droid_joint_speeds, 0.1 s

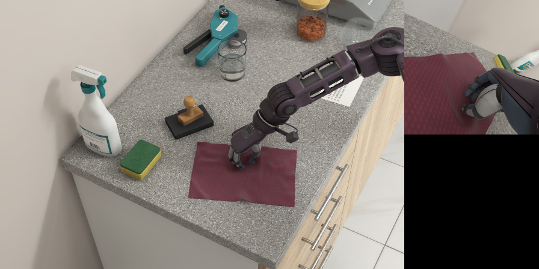R joints 61 81 -82 84 87 -32 1, 478 -464 921, 0 0 -100, 100 5 0, 14, tips 12 25 105, 20 52 105, 5 52 105, -8 34 55, -18 33 50. Torso joints 717. Camera 757 489 2144, -12 -66 -75, -97 24 -5

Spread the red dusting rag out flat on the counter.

[0.19, 0.07, 0.16, 0.12, -0.11, -0.34, 0.17, 0.72, 0.009, -0.011, 0.001, 0.000, 0.000, 0.000, 0.000, 0.000, 0.000, 0.000, 0.000, 0.000, 0.000, 0.000, 0.000, 0.000]
